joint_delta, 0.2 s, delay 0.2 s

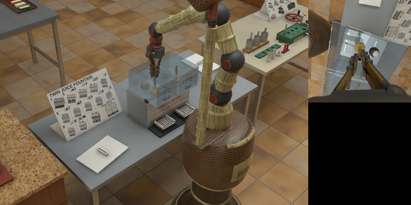R joints -9 -12 29 107 0 55 78, 454 68 345, 0 1 -100, 94 35 1, 11. Torso joints 192. Base. Camera -985 1368 1616, 59 -53 -61, -66 -75 1

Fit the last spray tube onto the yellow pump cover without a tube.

R500503507503500487500496
